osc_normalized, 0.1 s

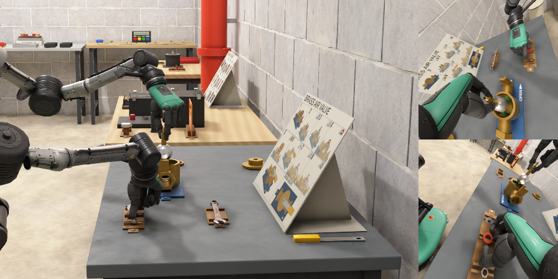R 425 -186 6, -15 5 -99, 31 95 0, 22, tips 16 21 107, 17 72 107, 6 43 74, -10 40 66, -21 39 60. L 549 58 154, 0 1 -100, -43 90 1, 2, tips 15 -34 124, 17 -57 126, 7 -45 62, -10 -43 56, -22 -41 51. Base. Camera 190 -1790 534, 25 95 -20, 97 -25 0

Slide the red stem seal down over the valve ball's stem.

[0.000, 0.000, 0.000, 0.000, 0.000, 0.000, 0.54, 0.000, 0.000, 0.000, 0.000, 0.000, 0.000, 0.000, 0.000, 0.000, 0.000, 0.000, 0.000, 0.000, 0.000, 0.000, 0.000, 0.000, 0.000, 0.000, 0.000, 0.000, 1.00, 0.000, 0.000, 0.000, 0.000, 0.000, 0.000, 0.000, 0.000, 0.000, 0.000, 0.000, 0.000, 0.000, 0.000, 0.000, 0.000, 0.000, 0.000]
